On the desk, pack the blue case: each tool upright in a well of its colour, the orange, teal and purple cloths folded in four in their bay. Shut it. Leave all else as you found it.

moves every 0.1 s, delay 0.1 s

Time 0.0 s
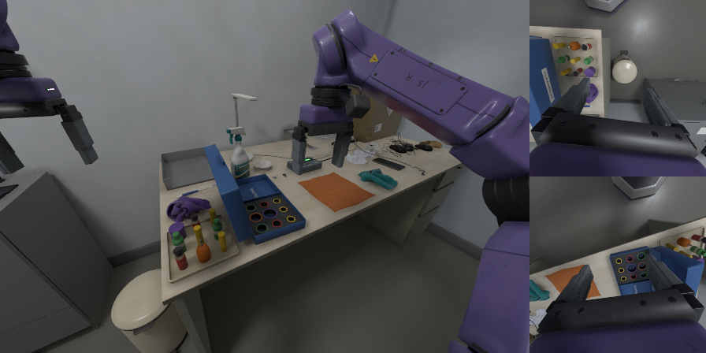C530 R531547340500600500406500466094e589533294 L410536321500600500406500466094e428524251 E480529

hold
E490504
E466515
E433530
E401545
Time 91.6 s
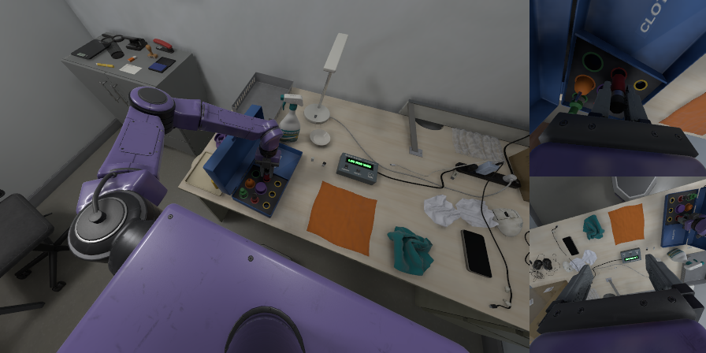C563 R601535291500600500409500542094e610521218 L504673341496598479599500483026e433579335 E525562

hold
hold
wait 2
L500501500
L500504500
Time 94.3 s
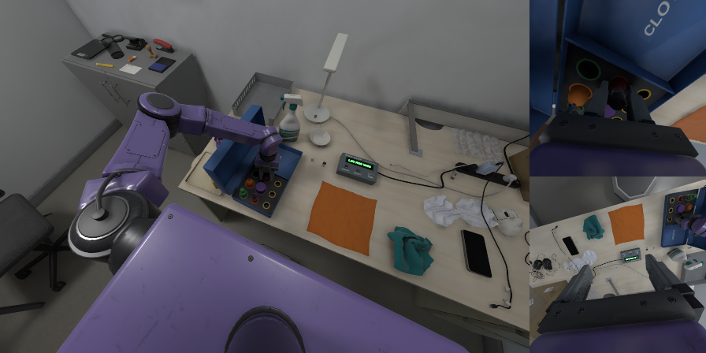C563 R601535291500600500409500542094e610521218 L503679341497598479599500483034e435583335 E525562

L500459500
L500451500
L500446500
L500442500
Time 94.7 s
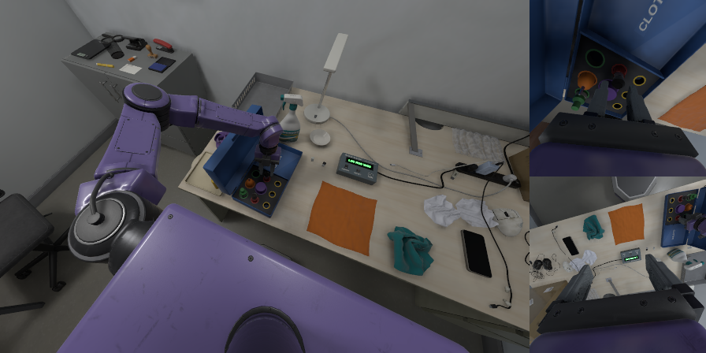C563 R601535291500600500409500542094e610521218 L504665341497598480599500483034e432577335 E525562

L500439499
L499437499500499500500
L497436499500498500500
L491437498500496500500
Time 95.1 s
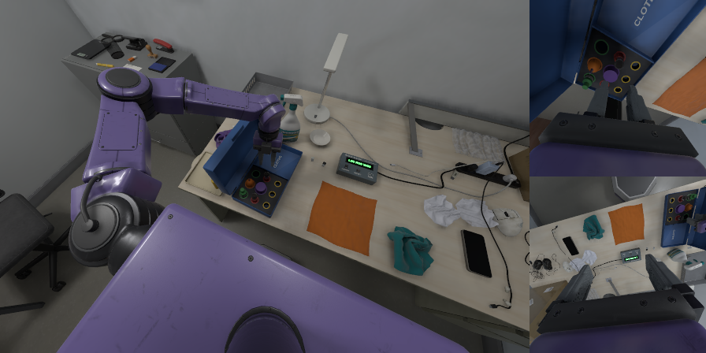C563 R601535291500600500409500542094e610521218 L503646342497598480599500484034e428567334 E525562

L485439496499493501500
L477443496499489501500
L470449497499487501500
L461461502499486500500
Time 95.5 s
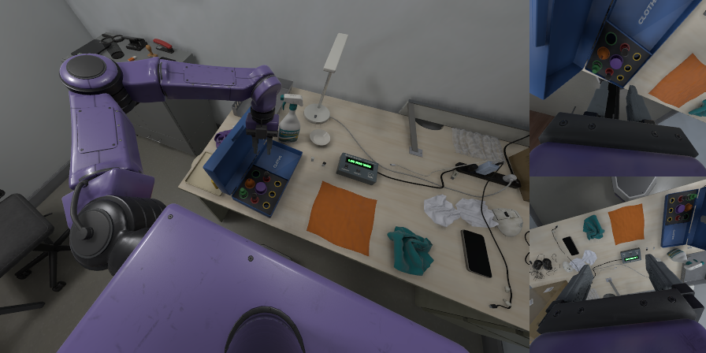C563 R601535291500600500409500542094e610521218 L498626341499598480600500492034e420559331 E525562

L453474507499486500500
L446486513500486500500
L442495517500486501500
L439501519500486501500
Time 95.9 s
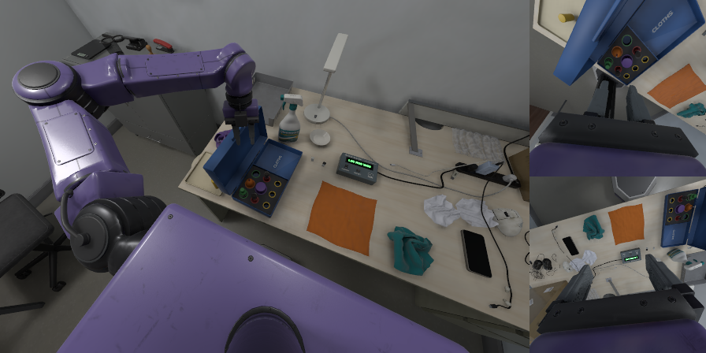C563 R601535291500600500409500542094e610521218 L483617343502598480600499508034e407558323 E525562

L438503521499486501500
L437504521499486501500
L437504521500487501500
L437505521500487501500
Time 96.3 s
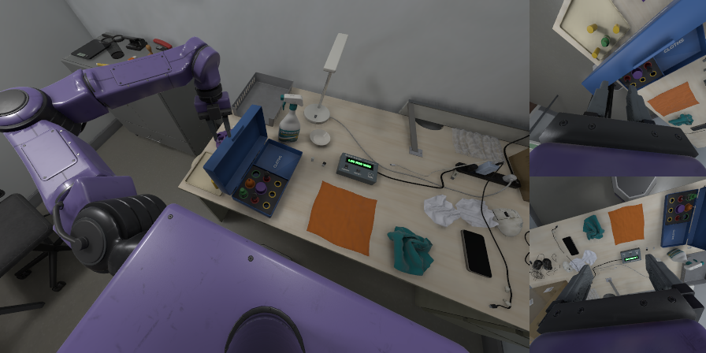C563 R601535291500600500409500542094e610521218 L464617350506598480597499523034e394564313 E525562

L439506520500487501500
L445513518500487501500
L453521514500489501500
L467535507500491501500
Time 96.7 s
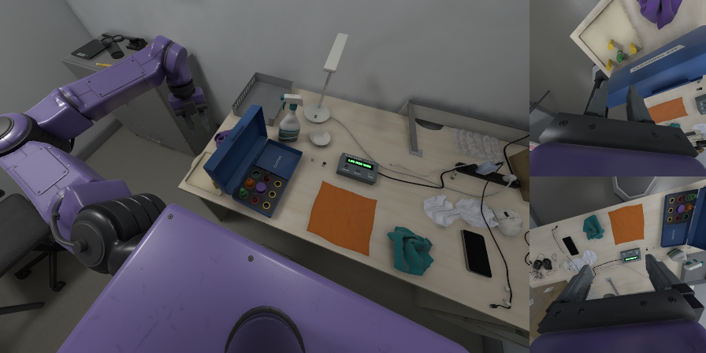C563 R601535291500600500409500542094e610521218 L445620356508598481593499537034e387570304 E525562

L479547501500492501500
L490557496500494501500
L496562493500494500500
L499564492500495500500
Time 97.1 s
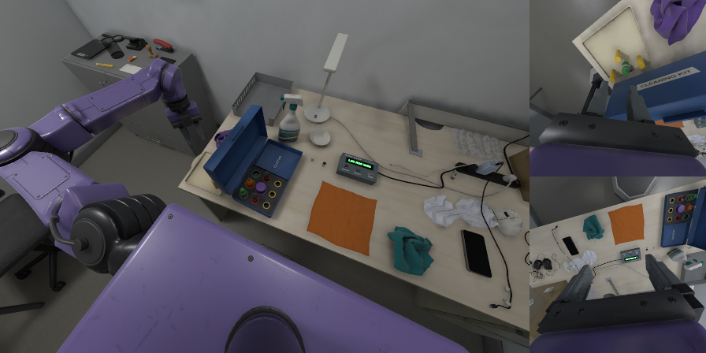C563 R601535291500600500409500542094e610521218 L438635357509598481589500545034e384575300 E525562

L500564492500495500500
L501562493501496500500
L502559494501497500500
L502555495
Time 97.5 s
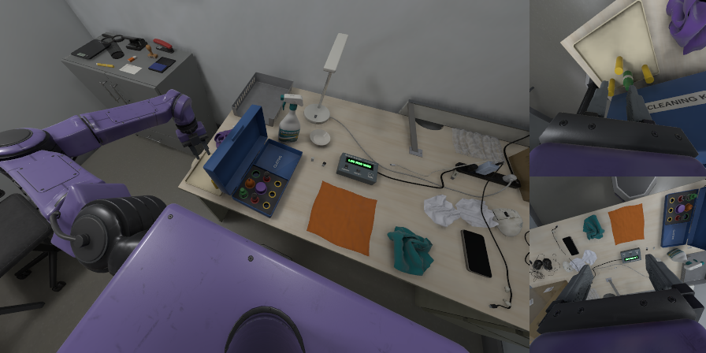C563 R601535291500600500409500542094e610521218 L438656354510598481587500549034e384576301 E525562

L503550496
L502544498
L501539499e514500517
L501532500e512503513
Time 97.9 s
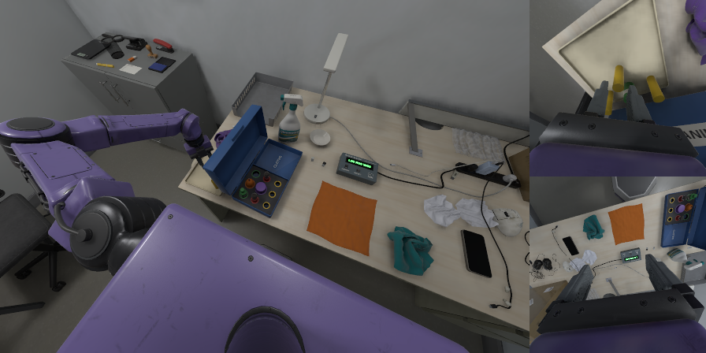C563 R601535291500600500409500542094e610521218 L439672353510598482587500550034e388574307 E525562

L500525500
L500516500
L500509500
hold
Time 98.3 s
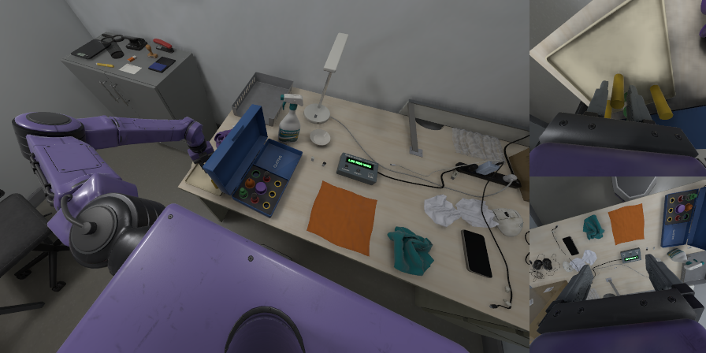C563 R601535291500600500409500542094e609521218 L439680353510598482586500550034e392575311 E525562

hold
L500501500
hold
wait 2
L500500500500500500496
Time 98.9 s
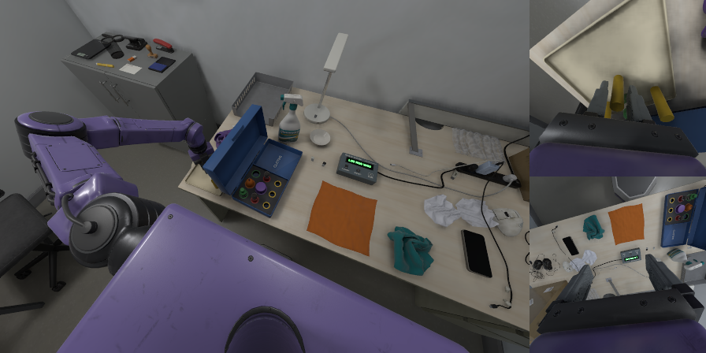C563 R601535291500600500409500542094e610521218 L439680353510598482586500550034e392575311 E525562

hold
hold
L500500500500500500496
hold
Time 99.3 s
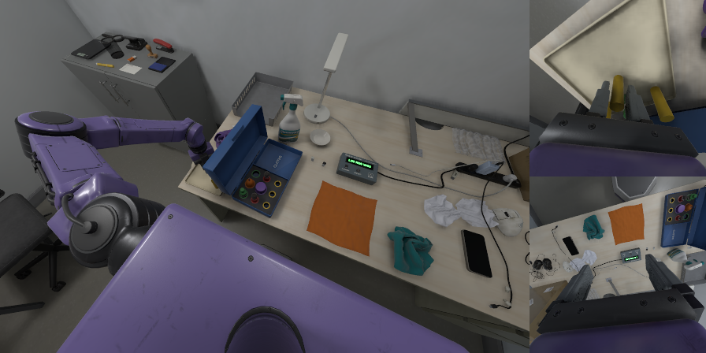C563 R601535291500600500409500542094e609521218 L439680353510598482586500550030e392575311 E525562

L500500500500500500496
hold
L500499499500500500496
hold
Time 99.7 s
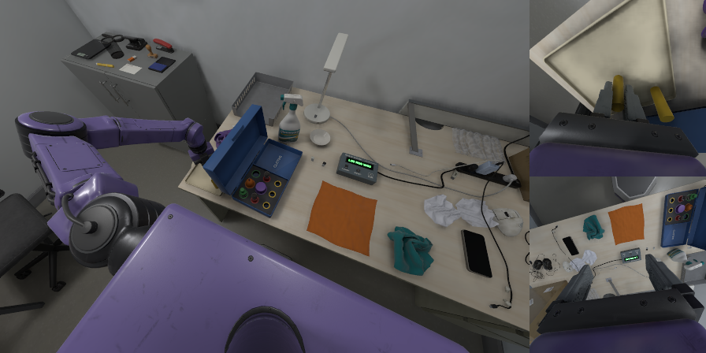C563 R601535291500600500409500542094e609521218 L439680353510598482586500550022e392575311 E525562

L500500500500500500496
L500500500
L500500500500500500505
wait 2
L500499500
L500496500
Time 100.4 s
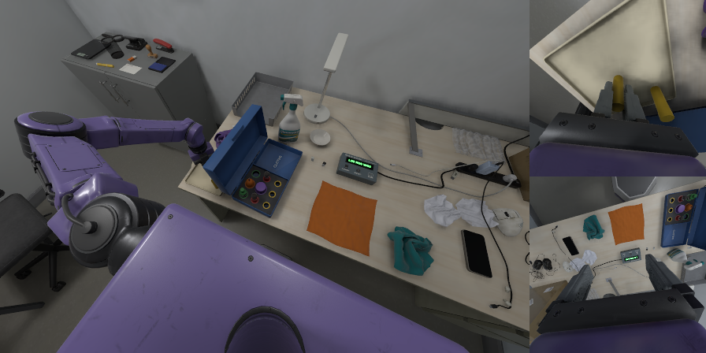C563 R601535291500600500409500542094e610521218 L439680353510598482586500550021e392575311 E525562

L500489500
L499479500
L499468500
L498458501
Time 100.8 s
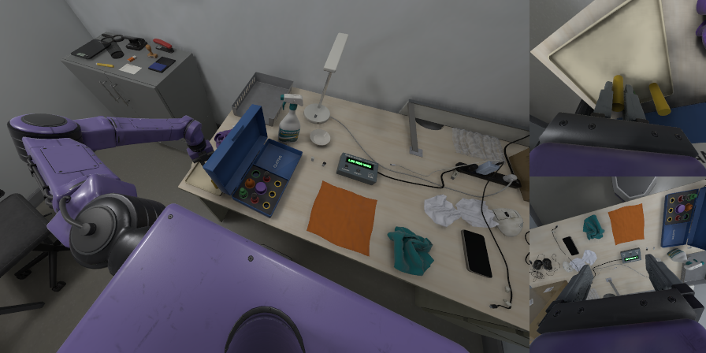C563 R601535291500600500409500542094e609521218 L439676353510598482586500550021e391575309 E525562

L498450501
L497445502
L496441502
L495438502
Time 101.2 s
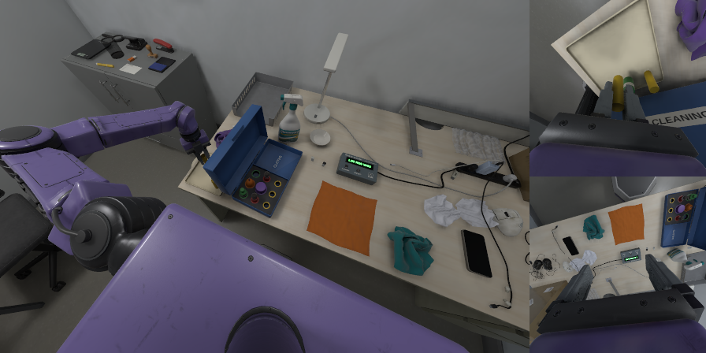C563 R601535291500600500409500542094e610521218 L438660354511598483586499550021e385575302 E525562

L495436502
L496435501
L500435498
L505435494
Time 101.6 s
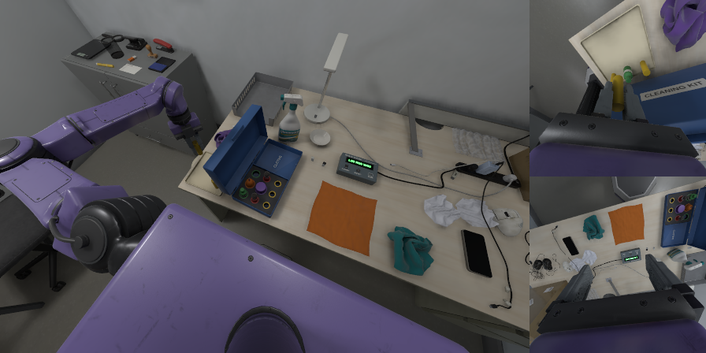C563 R601535291500600500409500542094e610521218 L437640354511598483586499550021e382577296 E525562

L510436490
L515439487
L522448483
L529459479
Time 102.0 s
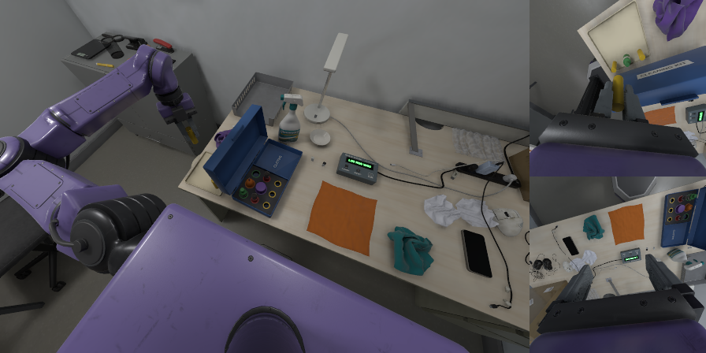C563 R601535291500600500409500542094e610521218 L440619351511598483586500550021e382577296 E525562

L539474474
L547486470
L552495467
L555499466
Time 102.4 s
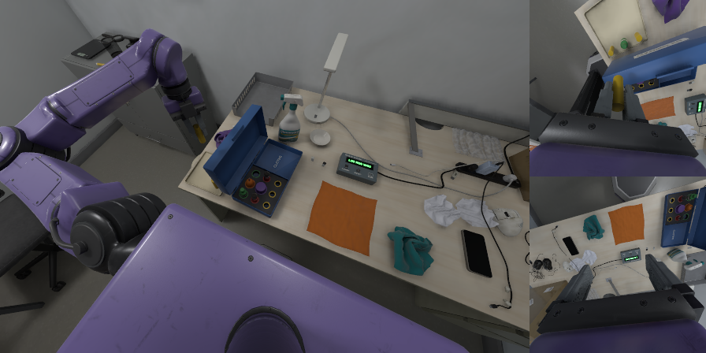C563 R601535291500600500409500542094e610521218 L453611343510598483586500550021e384574299 E525562

L556502465
L557502464
L557503464
L557503464e528479531
